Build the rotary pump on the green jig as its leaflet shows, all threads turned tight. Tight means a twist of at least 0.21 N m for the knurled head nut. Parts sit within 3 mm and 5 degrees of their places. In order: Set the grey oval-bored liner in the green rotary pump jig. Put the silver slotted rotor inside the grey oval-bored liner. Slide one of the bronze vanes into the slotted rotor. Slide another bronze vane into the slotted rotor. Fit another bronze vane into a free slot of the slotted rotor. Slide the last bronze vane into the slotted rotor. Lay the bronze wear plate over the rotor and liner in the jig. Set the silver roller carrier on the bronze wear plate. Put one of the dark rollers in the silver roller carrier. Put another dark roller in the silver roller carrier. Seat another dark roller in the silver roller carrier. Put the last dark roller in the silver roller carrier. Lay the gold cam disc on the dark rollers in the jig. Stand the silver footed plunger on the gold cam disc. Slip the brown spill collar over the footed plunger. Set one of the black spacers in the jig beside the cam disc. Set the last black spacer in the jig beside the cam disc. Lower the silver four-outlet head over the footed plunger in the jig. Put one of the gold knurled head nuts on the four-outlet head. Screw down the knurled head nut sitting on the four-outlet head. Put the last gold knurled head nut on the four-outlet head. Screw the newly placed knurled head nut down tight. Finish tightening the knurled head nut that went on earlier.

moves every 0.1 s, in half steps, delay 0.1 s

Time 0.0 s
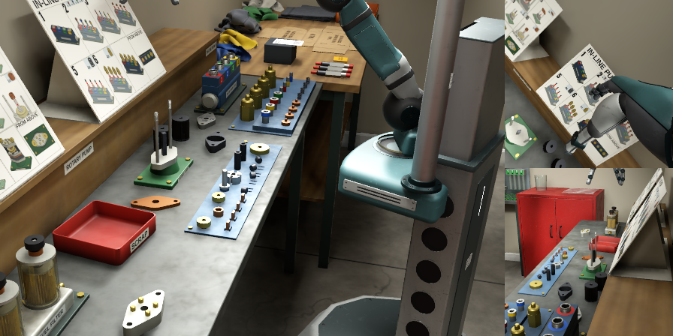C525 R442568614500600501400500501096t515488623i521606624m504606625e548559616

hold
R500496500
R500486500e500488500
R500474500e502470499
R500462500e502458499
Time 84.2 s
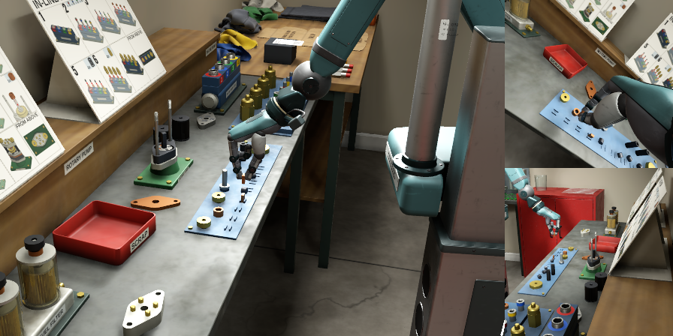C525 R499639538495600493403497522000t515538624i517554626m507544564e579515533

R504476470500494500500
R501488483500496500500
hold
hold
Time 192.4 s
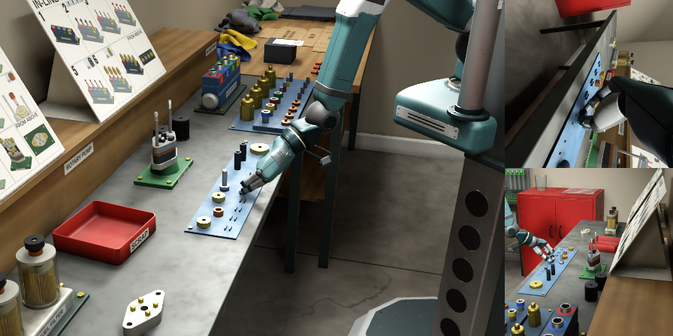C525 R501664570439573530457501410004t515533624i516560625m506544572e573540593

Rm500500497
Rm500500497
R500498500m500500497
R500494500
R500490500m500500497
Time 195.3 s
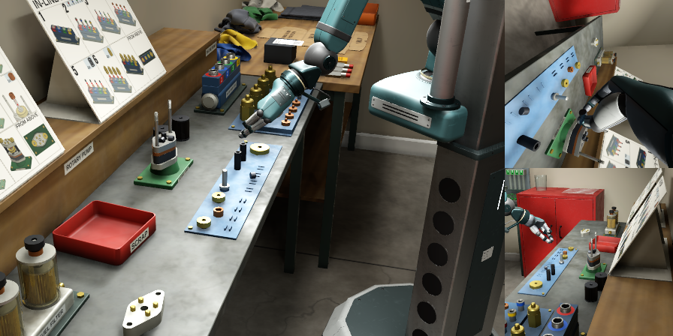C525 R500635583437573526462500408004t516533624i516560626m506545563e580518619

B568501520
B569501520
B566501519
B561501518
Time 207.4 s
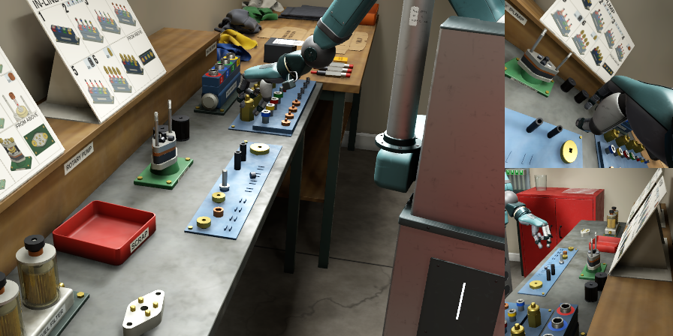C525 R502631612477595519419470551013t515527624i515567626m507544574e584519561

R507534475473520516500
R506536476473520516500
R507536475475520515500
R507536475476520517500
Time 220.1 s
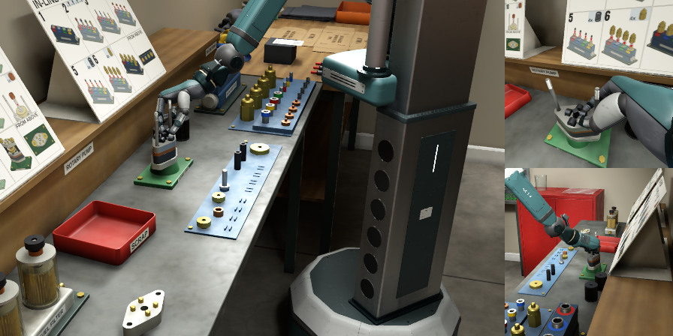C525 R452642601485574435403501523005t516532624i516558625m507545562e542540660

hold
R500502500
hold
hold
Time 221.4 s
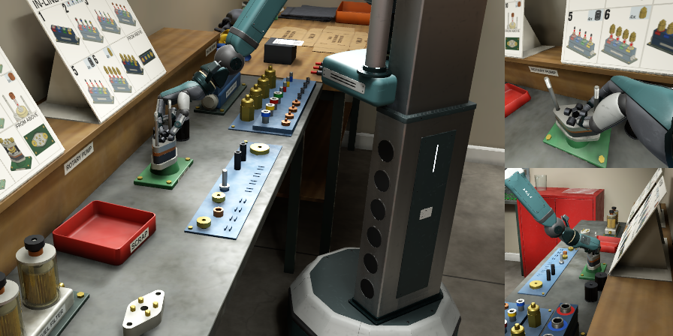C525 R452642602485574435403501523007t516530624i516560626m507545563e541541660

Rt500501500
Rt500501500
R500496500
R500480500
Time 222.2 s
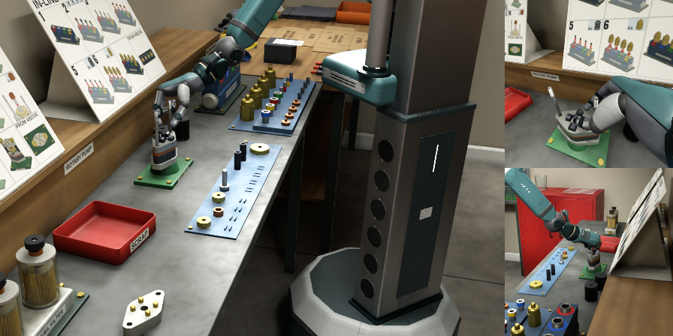C525 R452635602485574435403501524010t516529624i515564626m507544565e544536661

R502442499m499499505
R502468499
R500488500
Rm500501502
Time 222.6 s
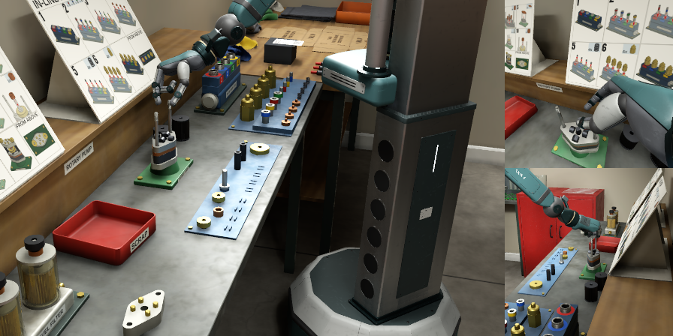C525 R452623602485574435403501524009t515529624i515565626m506542571e549530664

hold
hold
Rt499496501i500506501m500500505
Rt499484502i499519502m499501520
Rt500471501i502529501m498528545
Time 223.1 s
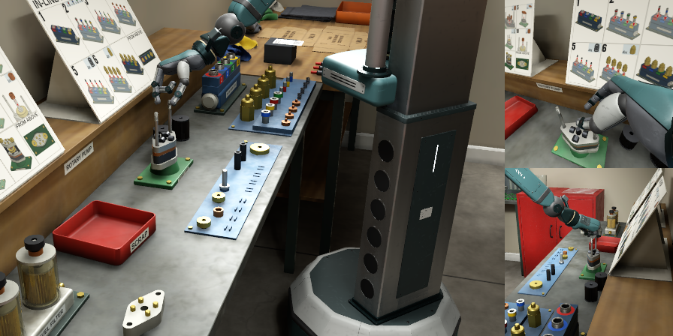C525 R452623602485574435403501524014t515527625i515568627m506542576e549530664

Rt500466498i506532497m497553545
Rt501474497i505522496m499553528
Ri504511497m500536508
Rm501518500
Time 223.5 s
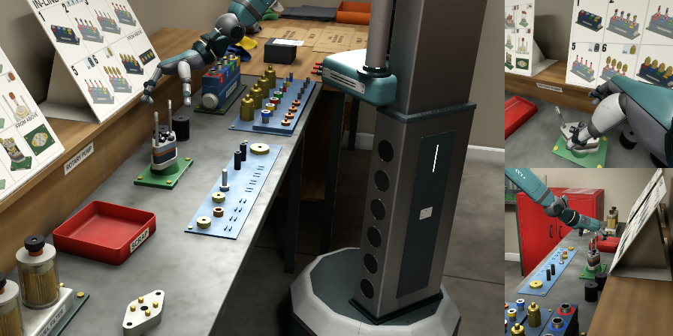C525 R452623602485574435403501524092t515491624i520602625m504594626e549530664

Rm500509499
hold
hold
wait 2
R505482503502500499500t500513501i500492500m500492500
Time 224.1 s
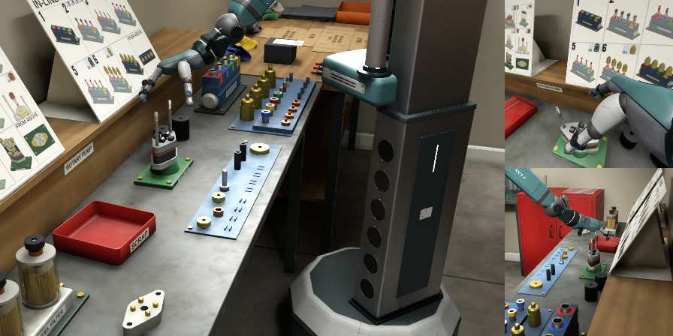C525 R452623602485574435403501524096t516488623i521604625m504606625e549530664

R515466508504498501500t500516501i500488500m500488500
R541464520509492502500t499514501i500488500m500488500
R565474531515488502500t499505500i500490500m500488500
R580492540520484503500t500505500i500494500m500495500
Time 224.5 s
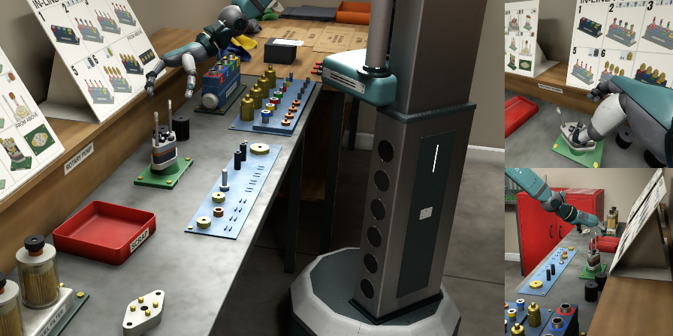C525 R456618604486576437402499521076t516503624i521592625m504595625e553526666

R587512544524482504500t500504500m500495500
R592528545526478505500m500499500
R591538543526478505500t500507500i500496500m500497500
R586544540526476503500t500501500i500498500m500499500
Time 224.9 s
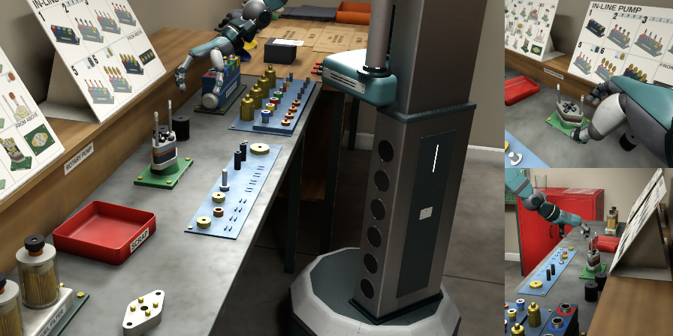C525 R473620614490585449401494508065t515507624i521586625m504588625e563517671

R581548537528476502500t500499500i500501500m500498500
R576550532528474502500
R568550528526474505500
R561550524526472505500
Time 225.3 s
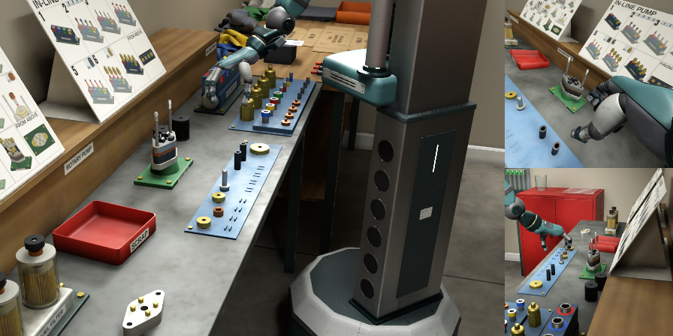C525 R491630623495593465401490489062t515509625i521586625m504586625e567514673

R554550520526472503500
R546548516526472503500
R541548513524472504500
R534548509524472504500
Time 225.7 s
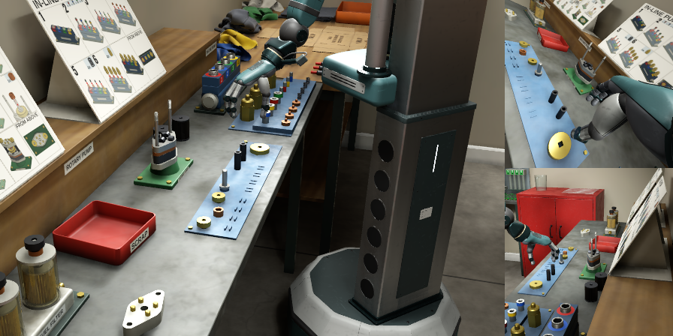C525 R502641629497598482406491467063t515508625i521586625m504586625e566515672

R528548504524472504500
R520548498521472502500
R515548496521472502500
R509542495520474503500
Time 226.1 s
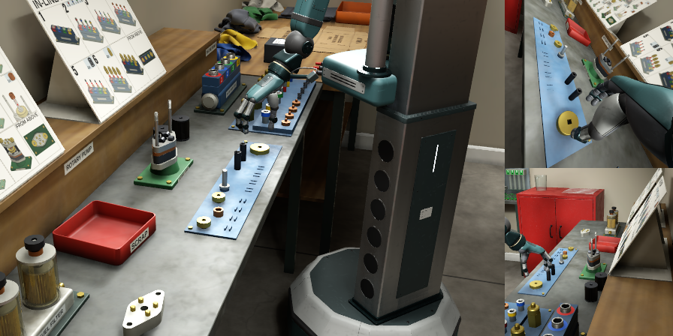C525 R508651631496600498415495447063t515508625i521586625m504586625e562519668

R505532495516478504500
R503518495
hold
R502500499500500500500
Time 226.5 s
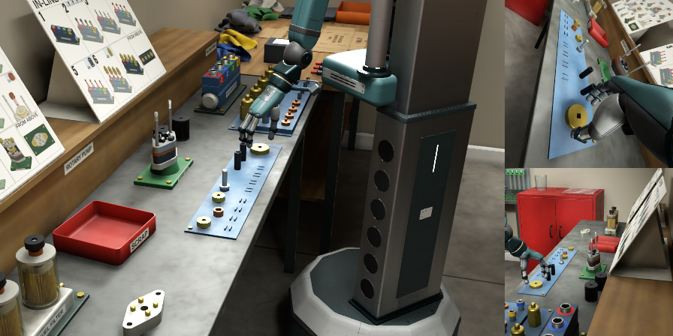C525 R509658630493599508424500435063t515508625i521586625m504586625e558523664

R502498499
R500500500
R500508500
R500516500
R502520499
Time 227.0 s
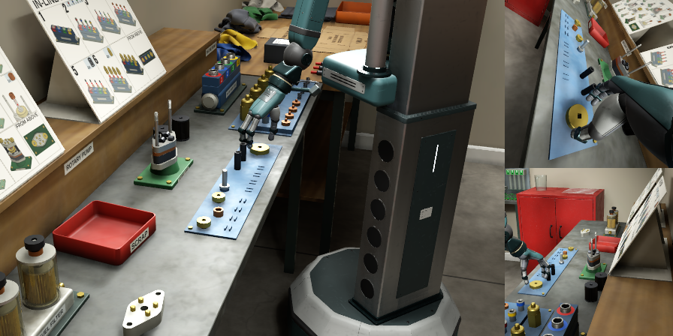C525 R509659630493599508424500435063t515508625i521586625m504586625e558523664

R500520500
R500516500
R500512500
hold
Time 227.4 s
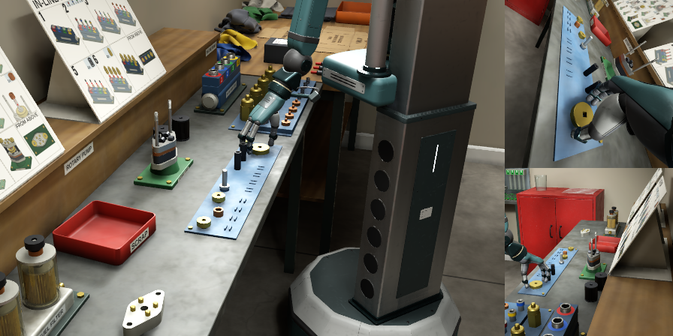C525 R509663630493599508424500435063t515508625i521586625m504586625e555526662

hold
hold
Rt500511500i500488500m500488500
hold
Rt500511500i500488500m500489500
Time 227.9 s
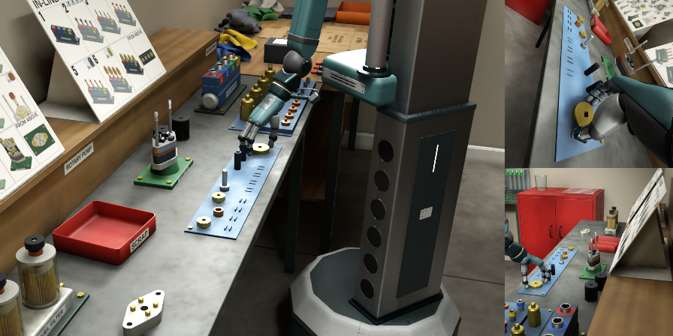C525 R509663630493599508424500435058t515510625i521583625m504583625e554526662

Rt500502500i500499500m500501500
Rt501513498i500494499m500499499
Rt502523495i500488498m500495498
Rt502524495i500486497m500493498
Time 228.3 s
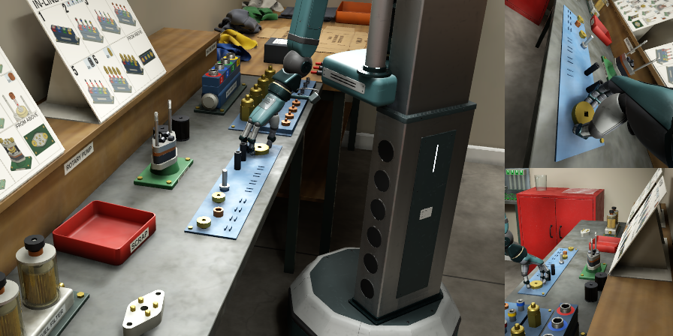C525 R510663630493599508424500435046t515516625i521577625m504578625e554526662

Rt502526494i499481496m500488498
R501498502
R501494502i499481496
R499484502t501527493m501490497
R493468506500502500500
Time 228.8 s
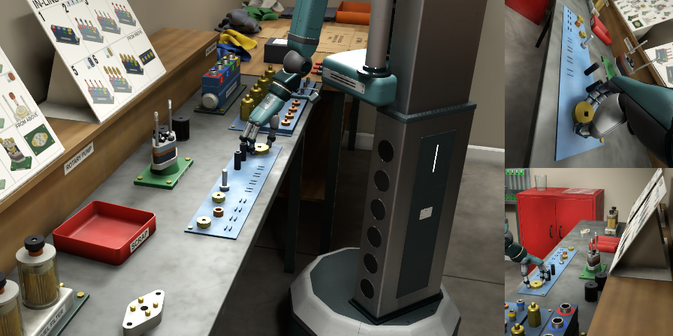C525 R510663630493599508424500435044t516517625i521576625m503576626e555526662

R482450516500506500500
R465436531500512500500
R450428543500516500500
R442424552500518500500
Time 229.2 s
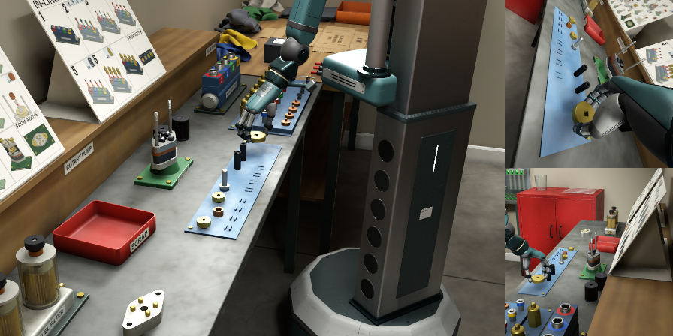C525 R506654633494599508421500438044t515517624i521576625m504576626e560520667

R442428552500518500500
R449438548500516500500
R459452539500512500500
R469464530501508502500
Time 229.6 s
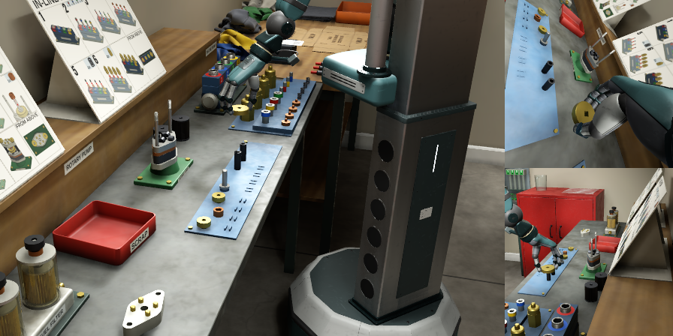C525 R494640643495600508414500449044t515517624i521576625m504576626e566514677

R481478520
R491488511500502500500
hold
hold
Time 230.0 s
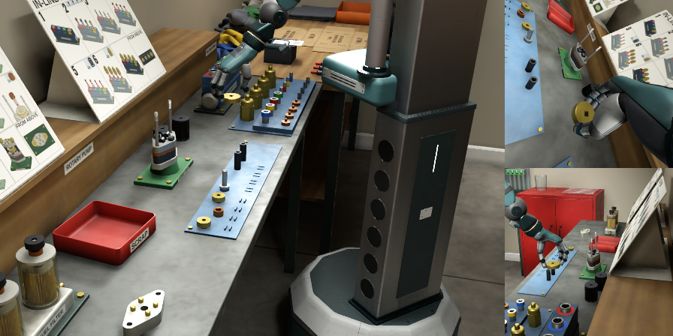C525 R490634647495599509412500452044t515517624i521576625m504576626e567513679

hold
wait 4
B497500498
B488500491
R502500499 B476500483
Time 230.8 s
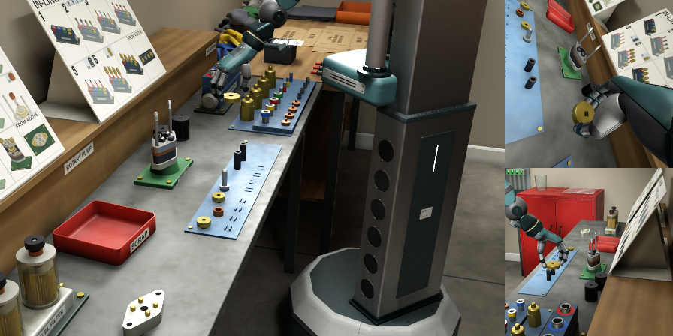C525 R490634648495599509412500453044t515517624i521576625m504576626e567513679

B463500480
B452500477
R500498500 B443500469
R501498502 B437501463
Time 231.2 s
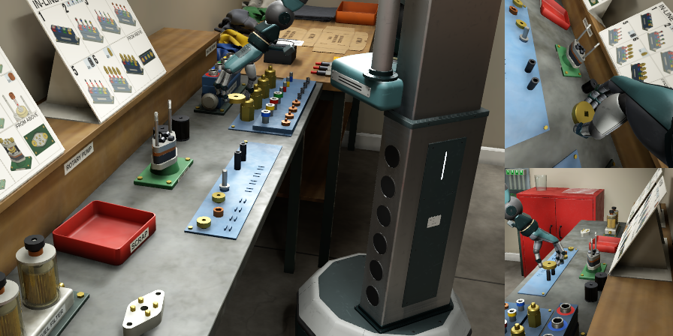C525 R494635646496600509408500460044t515517624i521576625m504576626e574513671

B435501458
R501498502500500500500 B436501457
B438500458
B443500460
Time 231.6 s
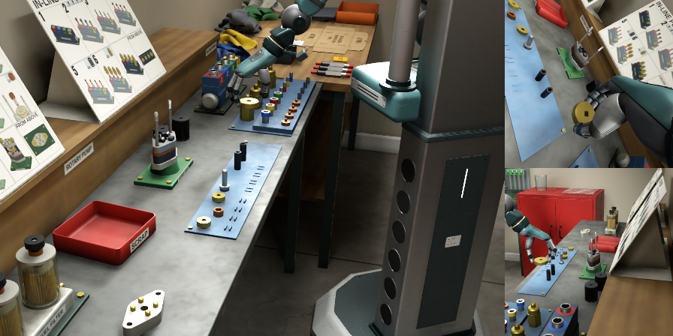C525 R502635637497599510404500473044t515517624i521576625m504576626e585513651

B452500464
B463499471
R499500502 B475499480
B487499488
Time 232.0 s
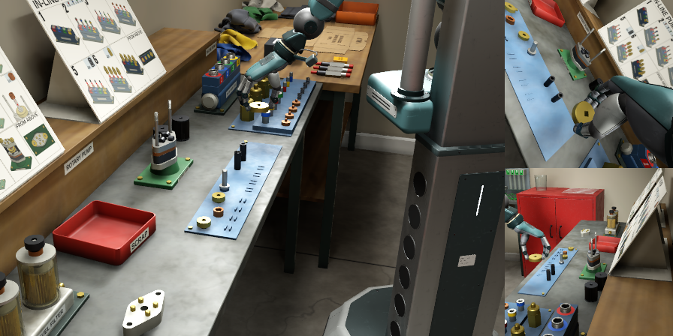C525 R508635630498599510402500483044t515517624i521576625m504576626e592513635

R500498500 B492499495
B486499501
B473499504
B460498507
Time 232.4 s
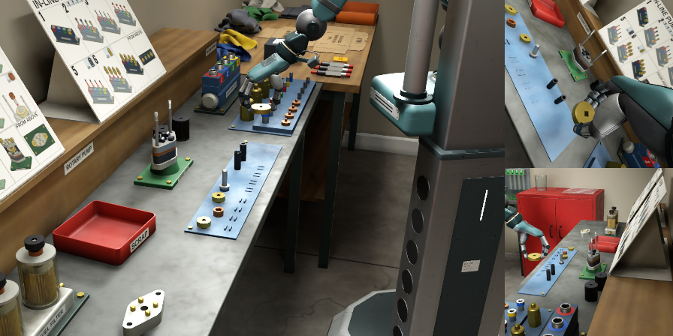C525 R509635627498600510401500484044t515517624i521576625m504576626e593513631

B449498510
B441498510
B437498509
B436498511
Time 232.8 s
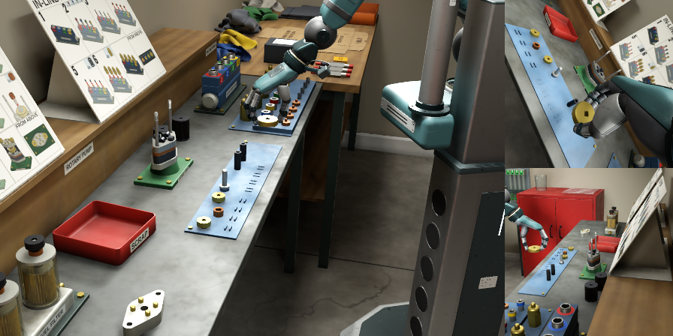C525 R513635606498600510402500481044t515517624i521576625m504576626e597513610

B437499511
B441499510
B449499509
B459499508
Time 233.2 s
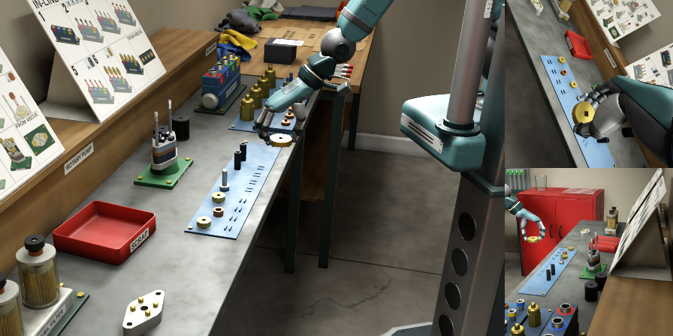C525 R520635572498599510403500477044t515517624i521576625m504576626e603513582

B471499504
B484499501
hold
hold
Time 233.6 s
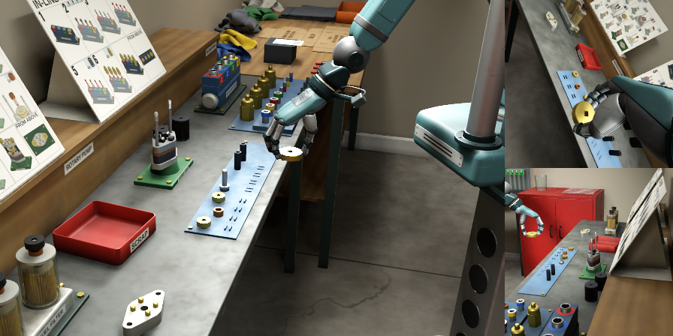C525 R524634557497599510403500476044t515517624i521576625m504576626e607513569

hold
hold
hold
hold
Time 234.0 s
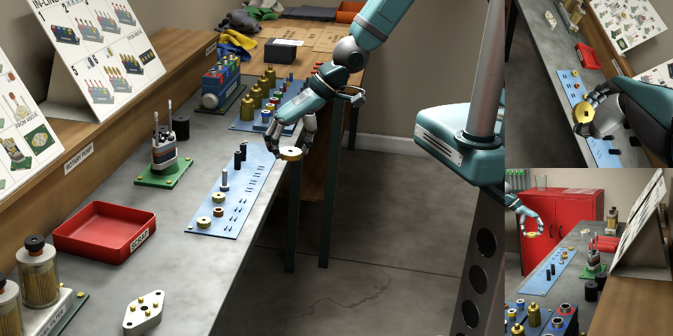C525 R524635558498599510403500476044t515517624i521576625m504576626e607513569

hold
hold
R484494509500502500500 B500500500
R466488520500506500500
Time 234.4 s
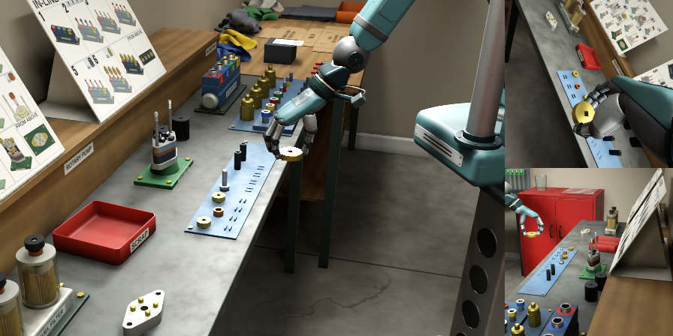C525 R524635557498599510403500476044t515517624i521576625m504576626e607513569

R444482530500508500500
R428478539500510500500
R414474547500510500500
R408472551501510502500t503527494m501489497
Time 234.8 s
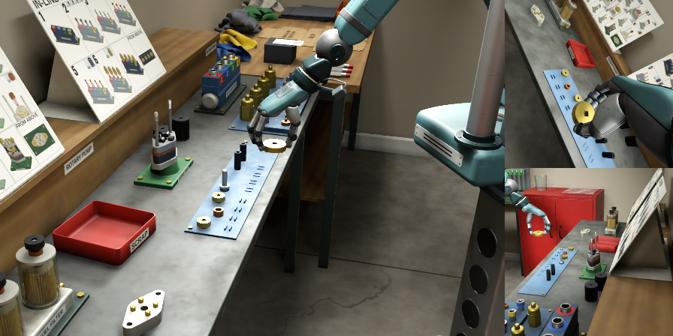C525 R513631563498600510402500481044t515517624i521576625m504576626e603515571

R407470554501510502500
R407470554501510502500
R405470552501510502500
R405472552501510502500
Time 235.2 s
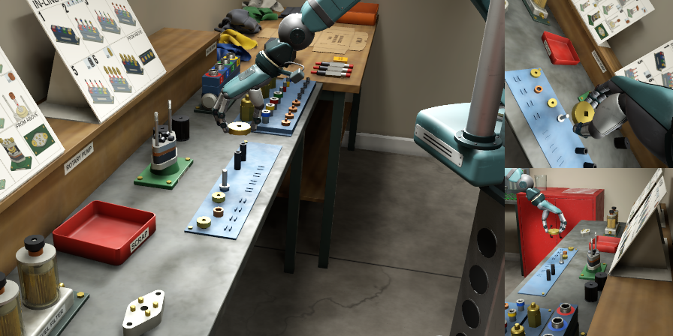C525 R493626573499600510401500488044t516517624i521576625m504576626e594521574

R407472552501508502500
R407472554501508502500
R405476554501508502500
R405488552501508502500
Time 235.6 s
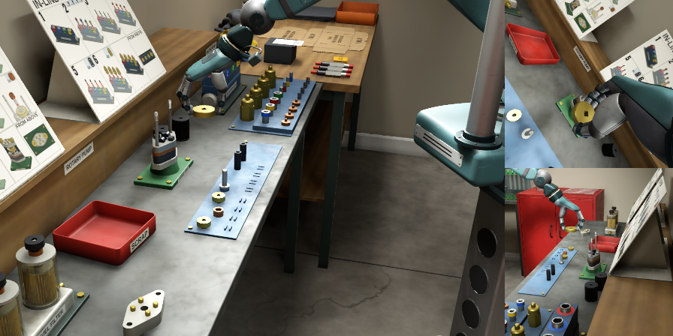C525 R473620583500600510400500494044t516517625i521576625m504576625e583531578

R412516548501506504500
R424542540501504504500
R450562529
R473566516501502502500
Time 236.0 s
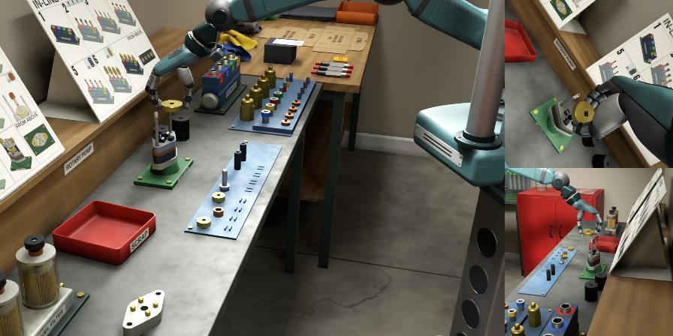C525 R455623593500600510400500499044t516517625i521576625m504576625e570551582

R491554505
R498540501
R500520500
R500506500501500502500
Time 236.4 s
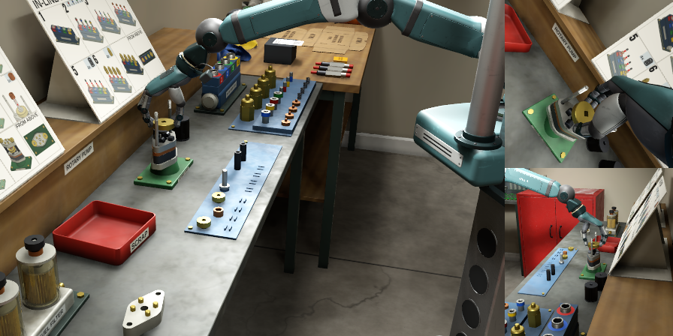C525 R451635595500600510400500500044t516517625i521576625m504576625e565561583

hold
hold
hold
hold
R502496499
